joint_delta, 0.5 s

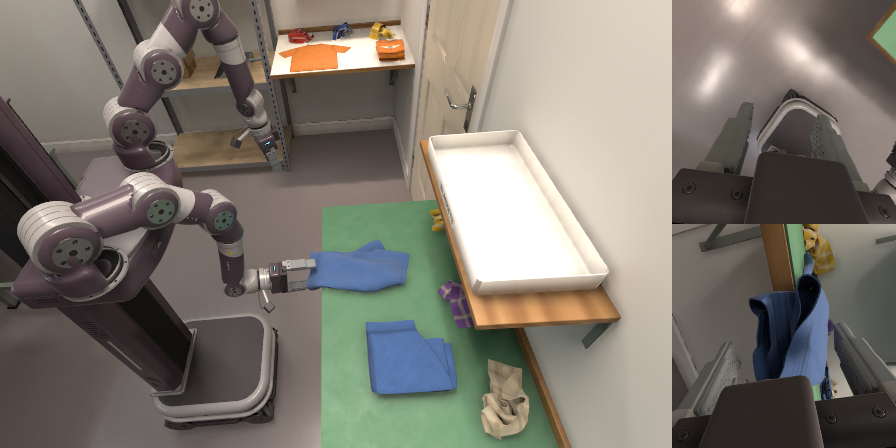R joints -43 99 25 68 35 -92 -81, 454 7 743, 98 13 -14, 15 -1 99, 94. L joints 29 47 -8 135 -51 -1 45, 353 349 915, 10 5 -99, 40 -92 0, 59. Torso joints 769. Base. Camera 556 -645 1653, -1 68 -73, 100 -6 -7

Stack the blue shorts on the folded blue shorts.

R519536480454485495474500 B500500500
